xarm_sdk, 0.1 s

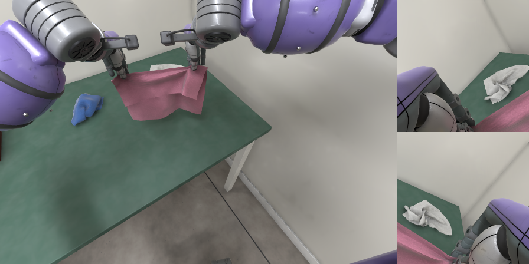R 563 -92 276, 20 0 -98, 98 0 20, 0, tips 15 39 124, 22 50 125, 4 47 125, -12 47 121. L 562 96 277, 21 0 -98, -98 0 -21, 0, tips 15 -39 125, 22 -50 125, 6 -49 126, -13 -47 122. Base. Head -12 54. Camera 138 -15 550, 57 -12 -81, -21 -98 0
right.set_servo_cartesian([562.5, -92.0, 276.0, 168.5, 0.1, 90.0])
right.set_gripper_position(0)
right.move_thumb(15.1, 38.9, 124.2)
right.move_index(21.6, 49.8, 125.5)
right.move_middle(3.7, 47.1, 125.2)
right.move_ring(-12.3, 47.3, 121.4)
left.set_servo_cartesian([561.8, 95.8, 277.5, -168.0, 0.2, -90.1])
left.set_gripper_position(0)
left.move_thumb(14.6, -39.4, 124.6)
left.move_index(21.9, -49.6, 125.4)
left.move_middle(6.0, -49.1, 125.5)
left.move_ring(-12.8, -46.8, 121.8)
base.move(0.0, 0.0, 0.0)
head.move(-12.1, 54.1)

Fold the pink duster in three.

right.set_servo_cartesian([562.5, -92.3, 276.0, 168.5, 0.1, 90.0])
right.move_thumb(20.7, 76.6, 102.8)
right.move_index(18.2, 27.0, 113.6)
right.move_middle(5.4, 35.1, 117.9)
left.set_servo_cartesian([561.7, 96.0, 277.2, -168.0, 0.2, -90.1])
left.move_thumb(20.5, -78.5, 102.8)
left.move_index(17.8, -25.6, 112.6)
left.move_middle(4.8, -36.7, 118.4)
left.move_ring(-12.8, -46.7, 121.8)
base.move(0.0, 0.1, 0.0)
